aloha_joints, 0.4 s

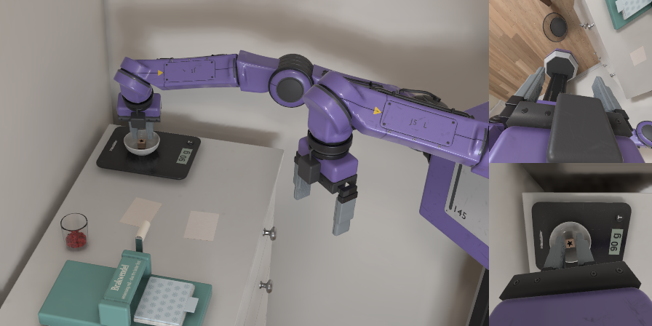R joints 116 41 -11 29 126 94 59, 490 -720 70, -19 -29 -94, -83 55 0, 25. L joints 142 -15 48 42 25 -126 88, 495 -65 317, 0 0 -100, 0 -100 0, 94. Torso joints 672. Camera 1188 698 1189, -46 -65 -61, -83 55 3
[2.487, -0.257, 0.846, 0.738, 0.443, -2.202, 1.536, 1.00, 2.019, 0.710, -0.200, 0.510, 2.196, 1.634, 1.026, 0.26, 0.672]

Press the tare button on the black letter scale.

[2.483, -0.262, 0.845, 0.732, 0.444, -2.205, 1.538, 1.00, 2.558, 0.664, -0.486, 1.159, 2.156, 1.353, 1.251, 0.00, 0.673]
